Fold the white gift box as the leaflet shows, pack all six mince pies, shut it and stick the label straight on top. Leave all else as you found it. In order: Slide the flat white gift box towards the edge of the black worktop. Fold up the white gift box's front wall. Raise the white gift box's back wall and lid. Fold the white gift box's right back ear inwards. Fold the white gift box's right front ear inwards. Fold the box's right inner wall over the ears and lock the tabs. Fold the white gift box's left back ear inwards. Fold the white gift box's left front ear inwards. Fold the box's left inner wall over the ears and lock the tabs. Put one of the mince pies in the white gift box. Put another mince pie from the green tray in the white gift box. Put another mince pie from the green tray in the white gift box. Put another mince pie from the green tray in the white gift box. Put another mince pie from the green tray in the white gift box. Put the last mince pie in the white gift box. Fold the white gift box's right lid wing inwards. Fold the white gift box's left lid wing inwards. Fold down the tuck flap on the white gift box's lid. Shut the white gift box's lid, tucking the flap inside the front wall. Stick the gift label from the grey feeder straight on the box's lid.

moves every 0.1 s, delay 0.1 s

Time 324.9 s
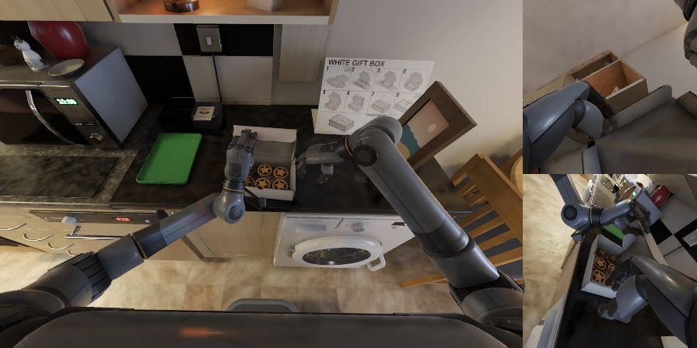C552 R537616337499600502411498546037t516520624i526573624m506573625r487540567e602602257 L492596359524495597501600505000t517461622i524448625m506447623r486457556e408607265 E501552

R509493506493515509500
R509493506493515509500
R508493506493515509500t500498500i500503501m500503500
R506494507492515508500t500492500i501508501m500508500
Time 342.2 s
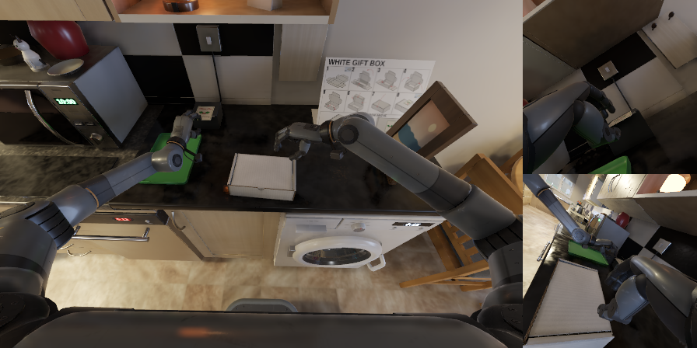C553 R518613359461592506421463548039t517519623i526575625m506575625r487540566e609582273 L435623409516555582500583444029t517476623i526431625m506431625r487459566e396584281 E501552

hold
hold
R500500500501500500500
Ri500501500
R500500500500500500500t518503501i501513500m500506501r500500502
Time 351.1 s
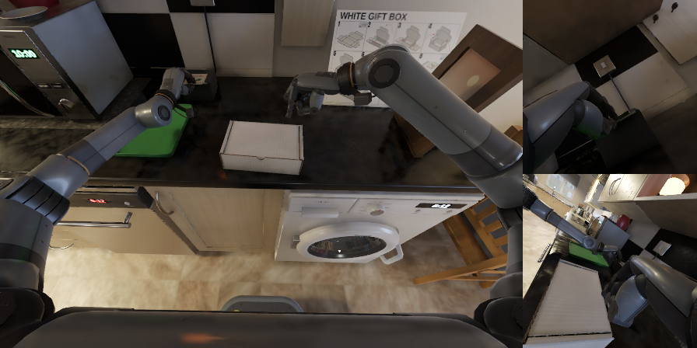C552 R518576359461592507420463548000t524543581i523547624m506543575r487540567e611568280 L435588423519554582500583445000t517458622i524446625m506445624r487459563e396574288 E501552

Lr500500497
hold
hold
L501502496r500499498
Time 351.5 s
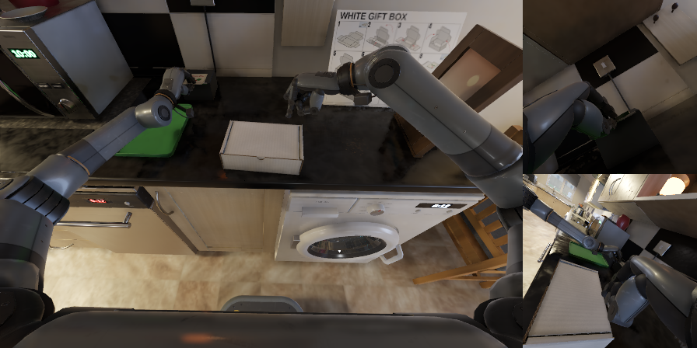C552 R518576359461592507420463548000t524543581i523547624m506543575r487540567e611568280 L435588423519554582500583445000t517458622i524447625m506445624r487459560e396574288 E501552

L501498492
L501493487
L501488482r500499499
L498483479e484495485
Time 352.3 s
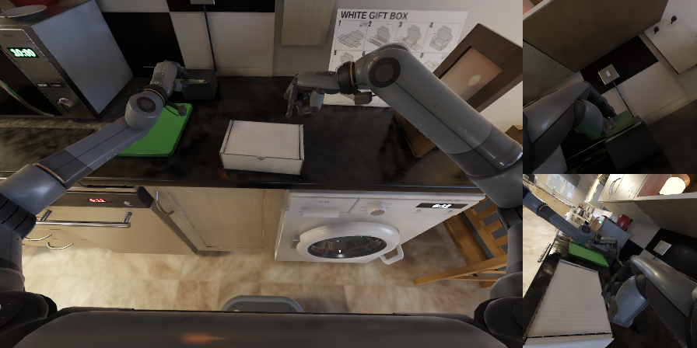C553 R518576359461592506420463548000t524543581i523547624m506543575r487540567e611568280 L435578410519555581499583444000t516458622i524448625m506447623r486457557e387571278 E501552

L521492456503501500500e484487477
L528496455503502499500e488492480
R500501500 L533499456503502499500e492496485
L535499458504502500500e495500489
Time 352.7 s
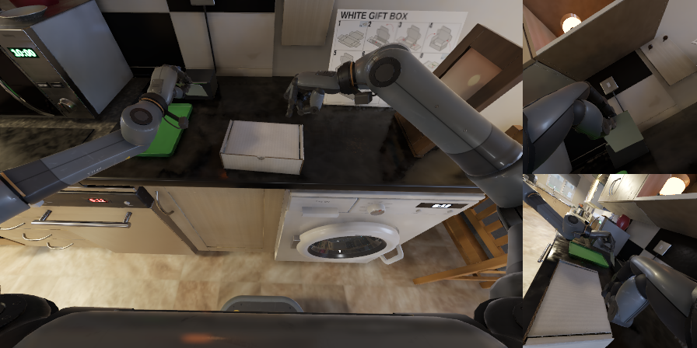C552 R518575359461592506420463548000t524543581i523547624m506543575r487540567e611568280 L444574392520552583499585447000t516458622i524448625m506447623r486457557e380564269 E501552

L535499458504502500500e497502492
L536499458503502499500
L537499460503502499500
L539500463504502500500
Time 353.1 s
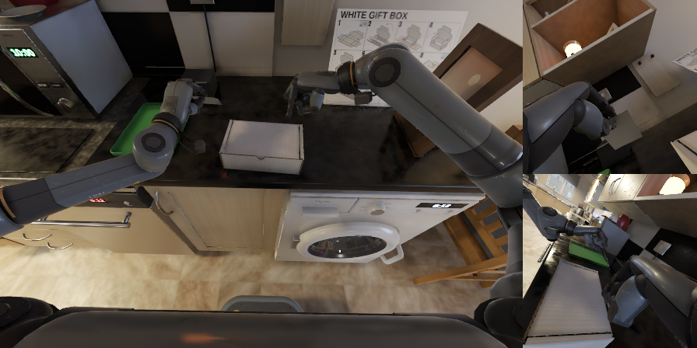C552 R518576359461592506420463548000t524543581i523547624m506543575r487540567e611568280 L459573373522548585498587451000t516458622i524448625m506447623r486457557e378565265 E501552

L541500466504502500500e510521509
L543501469504502500500e517525515
L545501472504502499500e521530517
L548501475503502499500e528532521
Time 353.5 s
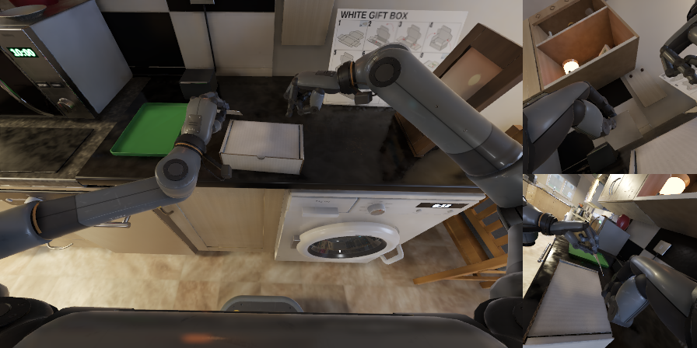C552 R518575359461592506420463548000t524543581i523547624m506543575r487540567e611568280 L476573358524543587497590456000t516458622i524448625m506447623r486457557e382574268 E501552

L549502477503502500500e533532523
L550502479503502500500e538531523
L547502481503502500500e538526520
L530501487502501500500e525515512
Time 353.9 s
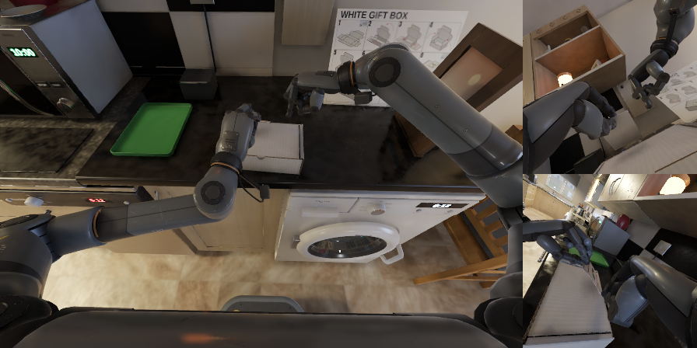C552 R518575359461592506420463548000t524543581i523547624m506543575r487540567e611568280 L498574348526539588497592461000t516458622i524448625m506447623r486457557e397588278 E501552

L511501494
hold
hold
hold
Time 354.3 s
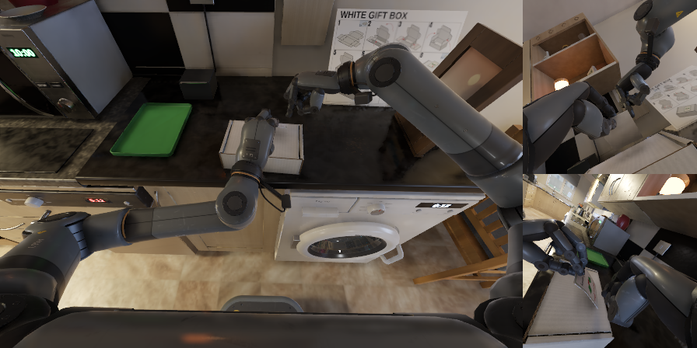C552 R518575359461592506420463548000t524543581i523547624m506543575r487540567e611568280 L506574344527537589496593462000t516458622i524448625m506447623r486457557e404593281 E501552

hold
hold
L500500500
L500499499
L500499498
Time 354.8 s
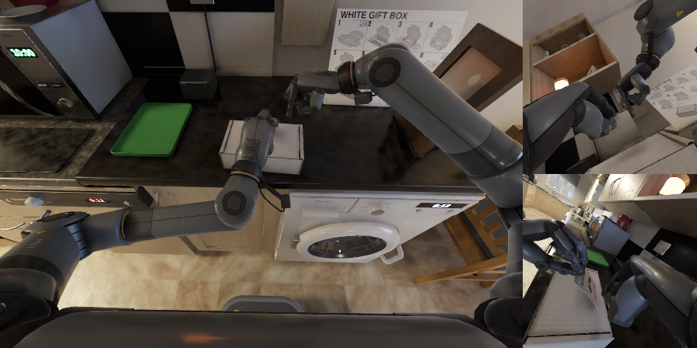C552 R518575359461592506420463548000t524543581i523547624m506543575r487540567e611568280 L506574344527537589496592462000t516458622i524448625m506447623r486457557e403592281 E501552

hold
hold
R489508503500494500500 L500509501498500500500
R478517507500489500500 L500518502495500501500
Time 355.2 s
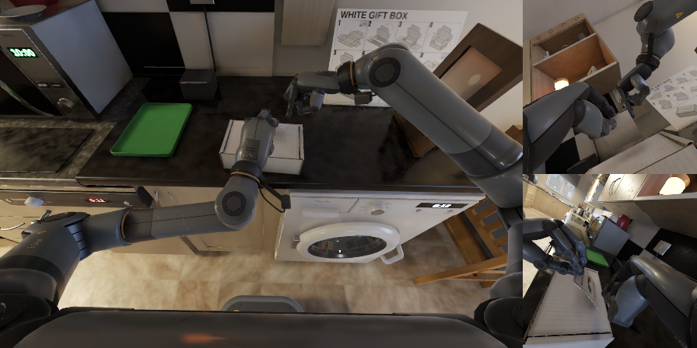C552 R518575359461592506420463548000t524543581i523547624m506543575r487540567e611568280 L506574344527537589496592462000t516458622i524448625m506447623r486457557e403593281 E501552

R476518508500489500500 L499522504493501501500
R480514506501492500500 L499521504494501501500
R490508503501495500500 L500512501497500500500
R498502500 L501503499499500500500e500498502
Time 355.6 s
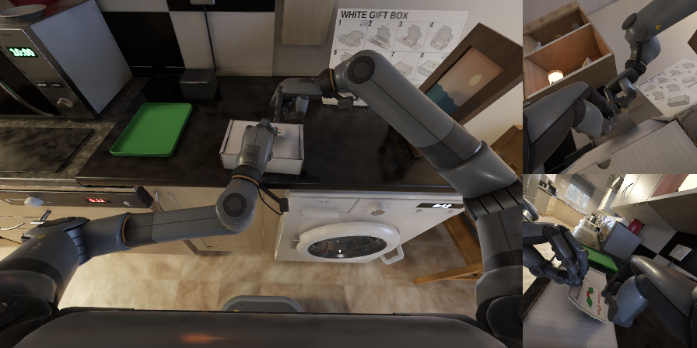C553 R509582362460592501414463535000t524543581i523547624m506543575r487540567e603572287 L506583345527545585495589455000t516458622i524448625m506447623r486457557e403594278 E501552

hold
hold
hold
hold
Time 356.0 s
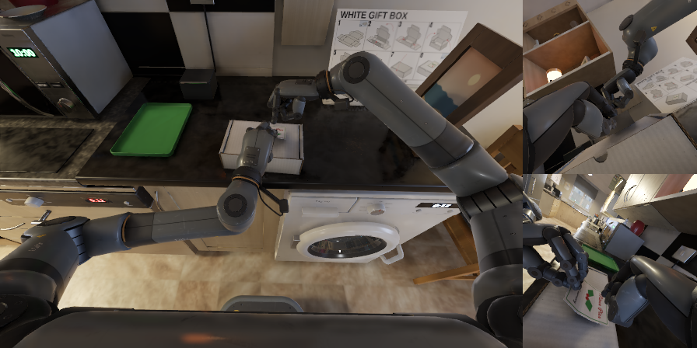C552 R508583362460592500414462533000t524543581i523547624m506543575r487540567e602572288 L506584345527546585495589454000t516458622i524448625m506447623r486457557e403594279 E501552

R500499500
hold
hold
hold
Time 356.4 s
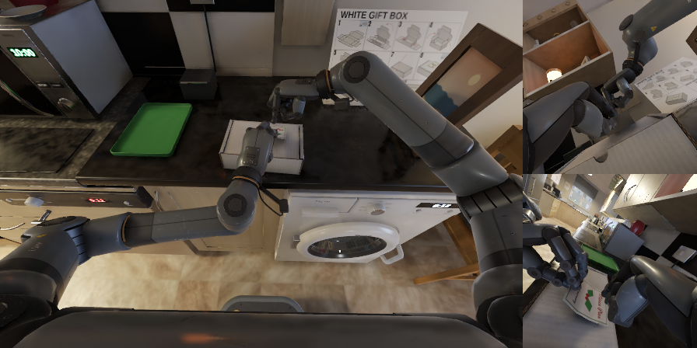C552 R508583362460592501414462533000t524543581i523547624m506543575r487540567e602572288 L506584345527546585495589454000t516458622i524448625m506447623r486457557e403594279 E501552

R500507499
R500514499
R500514500
R500510500
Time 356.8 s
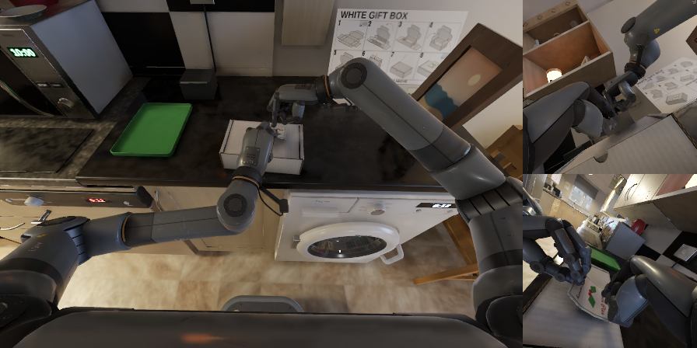C552 R508586362460592501414462533000t524543581i523547624m506543575r487540567e602574287 L506584345527546585495589454000t516458622i524448625m506447623r486457557e403594279 E501552

hold
hold
R500500500
hold
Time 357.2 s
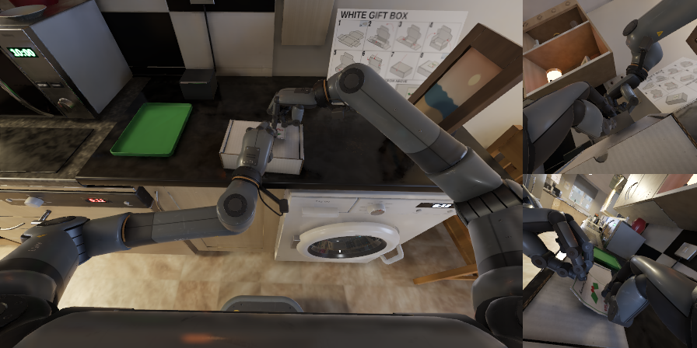C552 R508588362460592501414462533000t524543581i523547624m506543575r487540567e602575287 L506584345527546585495589454000t516458622i524448625m506447623r486457557e403594279 E501552

hold
R500503500
R500505500
R500507500
R500507500
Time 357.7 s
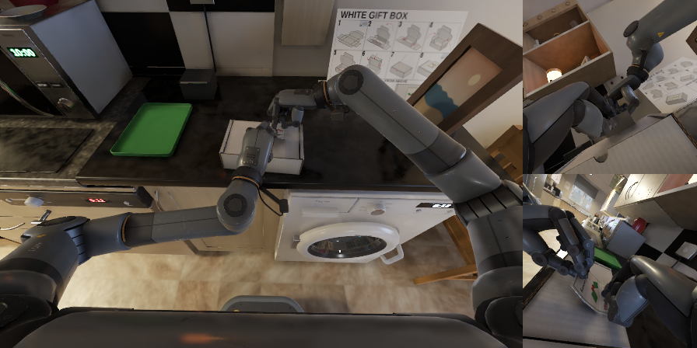C552 R508590362460592501414462533000t524543581i523547624m506543575r487540567e602575287 L506584345527546585495589454000t516458622i524448625m506447623r486457557e403594279 E501552

R500508500
R500509500i500502501
R499510500
Ri500501500
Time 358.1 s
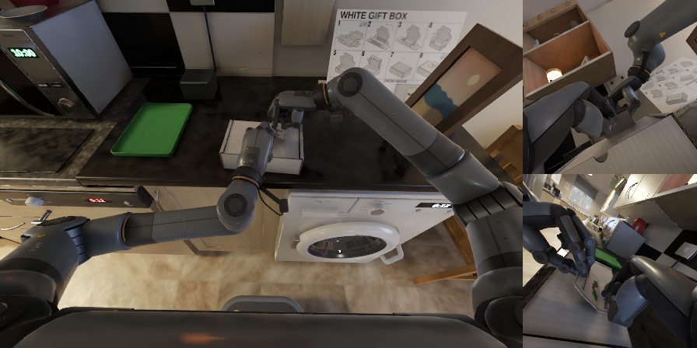C552 R508590362460591501414462533000t524543581i523547624m506543575r487540567e602576287 L506584345527546585495589454000t516458622i524447625m506447623r486457557e403594280 E501552

Ri500499500
hold
Ri500501500
Ri500499500
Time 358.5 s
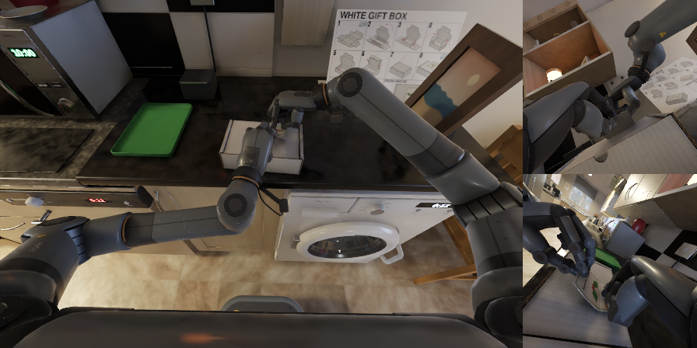C552 R508590362459591501414461533000t524543581i524547624m506543575r487540567e602576287 L506584345527546585495589454000t516458622i524447625m506447623r486457557e403594280 E501552

Lt504481491i499513494m500509495
R500511500i500501500 L500498500t501493498i500505499m500503499
Ri500498499 L500497500t500501500i500499500m500499500
Ri500499500 L500496499t500501500i500499500m500499500
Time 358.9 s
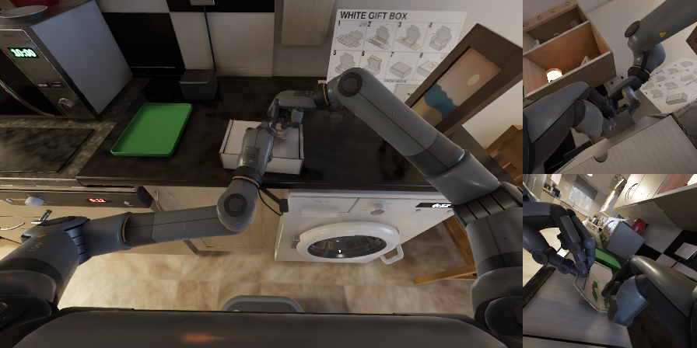C552 R508590362459591501414461533000t524544581i524548624m506543575r487540567e602576287 L506584345527546585495589454000t516458622i524447625m506447623r486457557e403594280 E501552

Ri500502501 L500496499t500501500i500498500m500498500
Ri500500501 L500496499t500501499i500497500m500497500
Ri500498499 L500496498t501504499i501492500m500494500r500501502
L499497497t501506500i501491500m500494501r500501505
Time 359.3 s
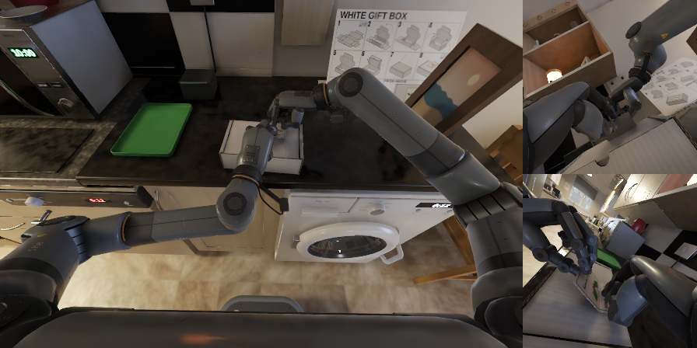C552 R508590362459591501414461533000t524544581i524548624m506543575r487540567e602576287 L506583345527546585495589454002t515463623i524445625m506445623r486457557e403594280 E501552

Ri500495499 L499497495t502505500i501494499r500502506
L499498493t502503500r500502506
L500498493m500499501r500501505
Ri500498499 L500498494t502498499
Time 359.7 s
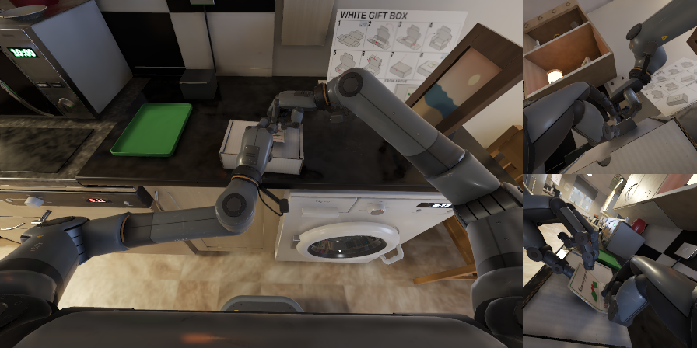C552 R508590362459591501414461533000t524544581i523547624m506543575r487540567e602576286 L506582344527546585495589454019t516473624i525437624m506439624r487459563e403594279 E501552

Lt502496499r500500502
Ri500499500
Ri500500501 L500498496t502495500
Lt502495500
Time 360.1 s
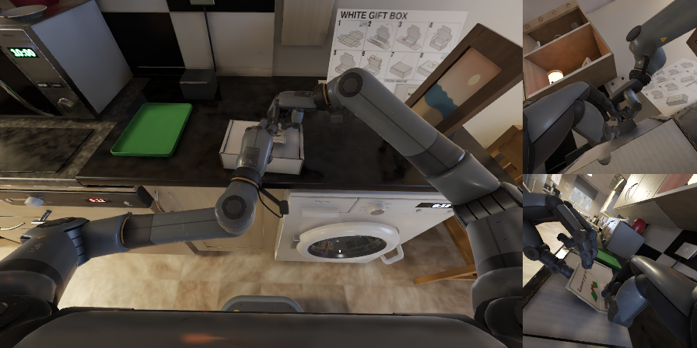C552 R508590362459591501414461533000t524543581i523547624m506543575r487540567e602576286 L506582343527545585495589454019t516473624i525437624m506438625r487460566e403594279 E501552

Ri500498499 Lt502495499
hold
Ri500496499 Lt500499500
Ri500495498 Lt499501501
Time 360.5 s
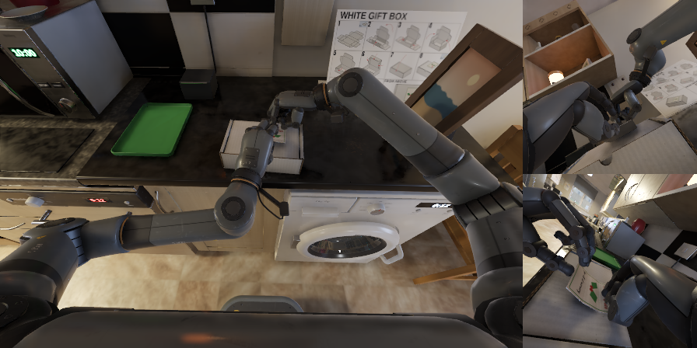C552 R508590362459591502414461533000t524544581i524548624m506543575r487540567e602576287 L506582343527545585495589454014t518468623i525437624m506438625r487460566e403594279 E501552

Ri500496499
Ri500497499 L499501503
Ri500496498
Ri500497499 L500501503
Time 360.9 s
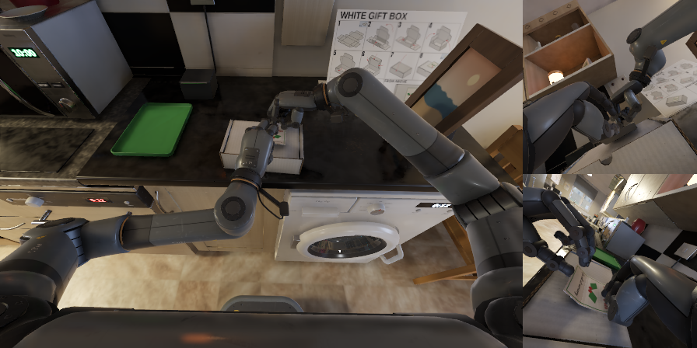C552 R508590362459591502414461533000t524544581i523547624m506543575r487540567e602576287 L506582343527545585495589454015t517469624i525437624m506438625r487460566e403594279 E501552

hold
hold
Ri500496498
R499513501 Lt499501500
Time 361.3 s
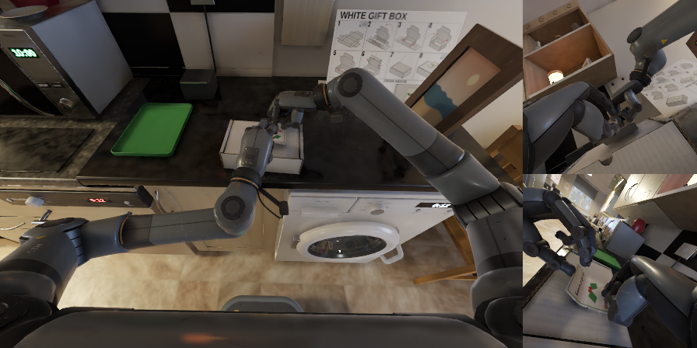C552 R508590362459591502414461533000t524544581i524548624m506543575r487540567e602576287 L505582343527546585495589454014t517468624i525437624m506438625r487460566e403594279 E501552

R500514501 Lt499501499
R501516500i500498499
R501517500498500498500i500499500
hold
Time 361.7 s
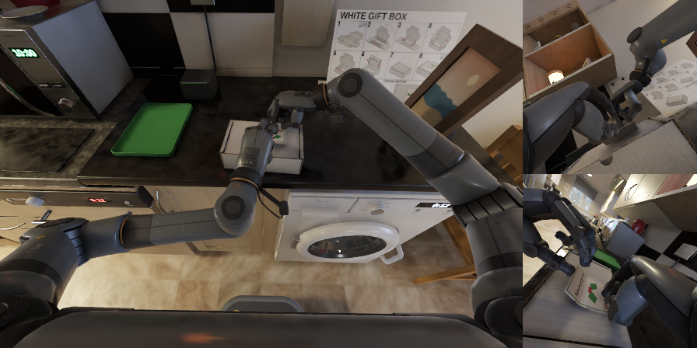C552 R508590363459591502414460533000t524544581i524548624m506543575r487540567e602576287 L506582343527546585495589454015t517469623i525437624m506438625r487460566e403594279 E501552

Ri500497499
Ri500494497 Lt500499501
hold
hold
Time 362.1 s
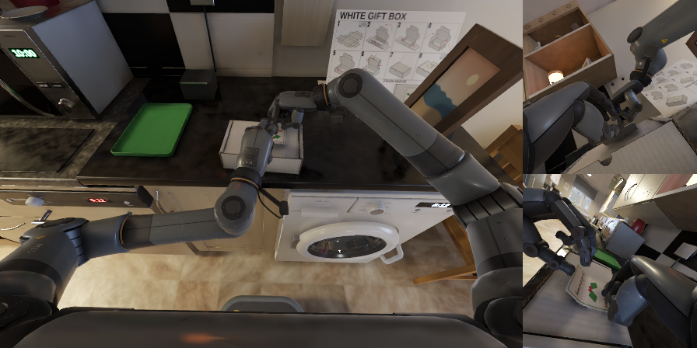C552 R508590363459591502414461533000t524544581i524549624m506543575r487540567e602576287 L505582343527545585495589454015t516469623i525437624m506438625r487460566e402594279 E501552

Ri499493497
R500517501
L500502501t501501500
Ri499493497 L499502499
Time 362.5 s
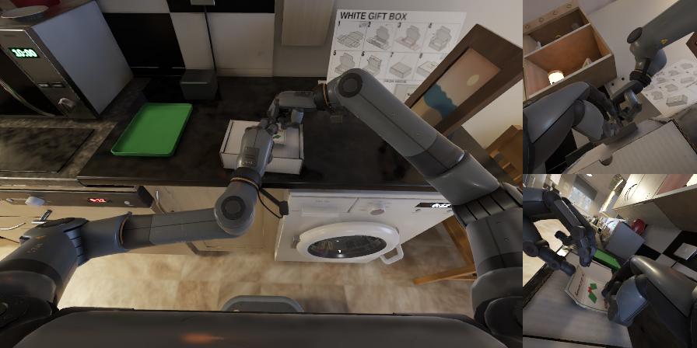C552 R508590363459591502414461533000t524544581i524548624m506543575r487540567e602576287 L506582343527545585495589454014t516468624i525437624m506438625r487460566e403594280 E501552

Ri499492497 L499501498
Ri499491496 L500501498
Ri499490495 L500502499t499500500
Ri499492496 L500502500
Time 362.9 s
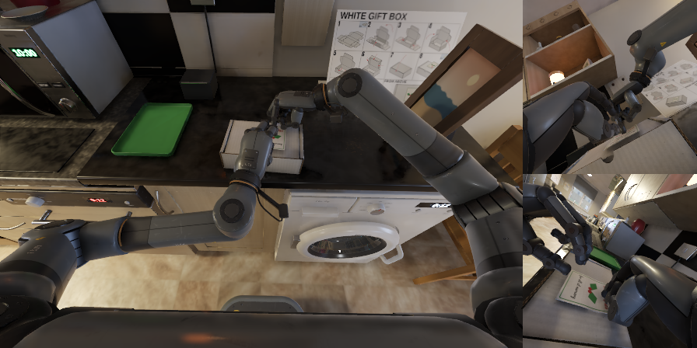C552 R508590363459591502414461533000t524544581i523546624m506543575r487540567e602576287 L505582341527545585495589454015t517469624i525437624m506438625r487460566e402594279 E501552

hold
hold
hold
Ri499492496
Ri499491496
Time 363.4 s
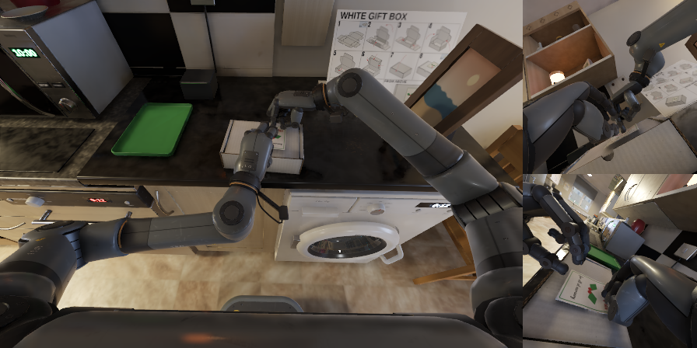C552 R508590363459591502414461533000t524544581i523546623m506543575r487540567e602576287 L505582341527545585495589454015t516469624i525437624m506438625r487460566e402595278 E501552

Ri499491495 L501501503
Ri499490495
Ri499489494 L501501503
Ri499490495
hold
Ri499490495 L500501501
Ri499489495 L497499492
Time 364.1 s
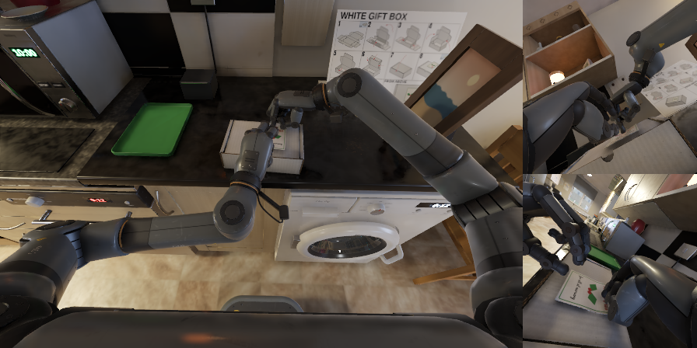C552 R508590363459591502414461533000t524544581i523546623m506543575r487540567e602576287 L506582341527545585495589454015t516469624i525437624m506438625r487460566e403595278 E501552

L492497482t500502500i500498501m500497500e491498492
Ri499488494 L479490489t500507500i501493501m500492500e479487489
R502517500i499487493 L466484503t500513500i501488500m500487500e466474485
R502513500i499487493 L457480512t500516500i501484500m500484500e460462480
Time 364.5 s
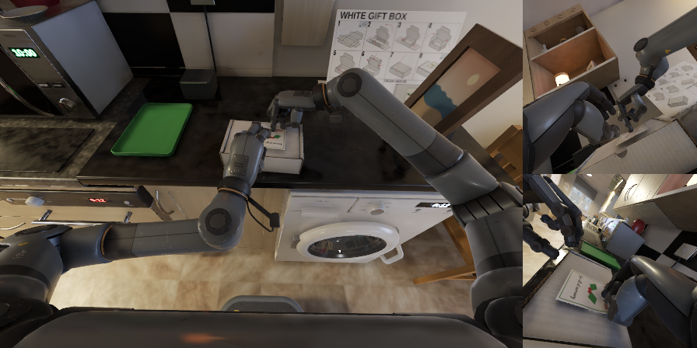C552 R508590363459591502414461533000t524544581i523546623m506543575r487540567e602576287 L498578336527545585495589454024t516473624i525433625m506433625r487460566e397592275 E501552

R502508499 L454479516e459453476
R502501492 L454478516e462446471
R503495483498500498500 L455477515500499500500e468440469
R502496482498500498500 L456477513
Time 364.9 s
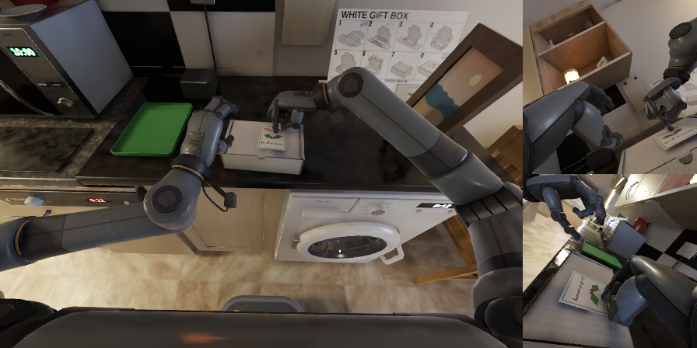C553 R508590359460592500414463534000t524544581i523537619m506543575r487540567e603576286 L478569341528546584495588454051t516487624i527419625m506419625r487460566e380572263 E501552

R500500486i500506503 L460479511
R500503492i501509505 L474488507
R500503498i501509505 L490497503
R500503501
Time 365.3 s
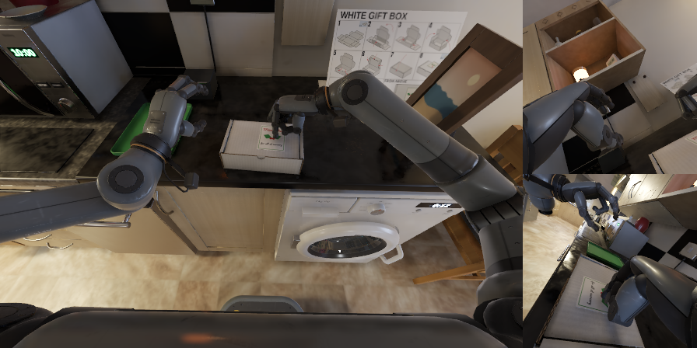C552 R508589355462592499413464534000t524544581i523545623m506543575r487540567e606575284 L465561345527546585495589454052t516487624i527419625m506419625r487460566e373548252 E501552

hold
L500500500
hold
R501500500
